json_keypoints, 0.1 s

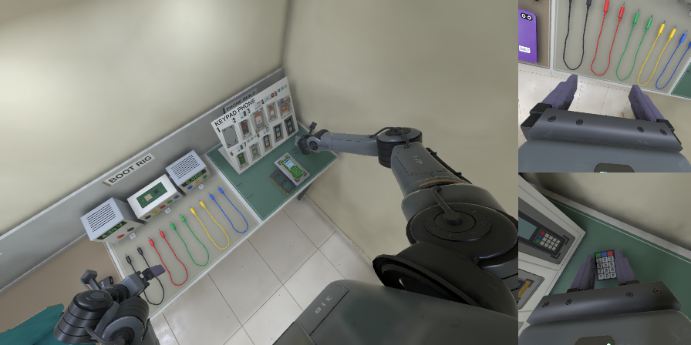R 499 -591 20, 39 -51 -77, -79 -61 0, 37. L 370 269 227, 12 -10 -99, 9 -99 11, 94. Base. Head -40 66. Camera 206 -38 890, 31 -26 -91, -64 -77 0
{"right": {"points": [452.1, -529.9, 112.3, 521.8, -573.2, 20.2, 476.6, -608.1, 20.1]}, "left": {"points": [355.2, 281.5, 345.6, 375.1, 212.9, 233.6, 365.3, 325.8, 220.8]}, "base": [0.0, 0.0, 0.000], "head": [-0.693, 1.150]}

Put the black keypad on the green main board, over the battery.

{"right": {"points": [452.1, -529.9, 121.8, 520.7, -574.1, 29.7, 477.7, -607.2, 29.6]}, "left": {"points": [355.0, 281.6, 345.6, 374.8, 213.0, 233.6, 365.0, 325.8, 220.8]}, "base": [0.0, 0.1, 0.000]}
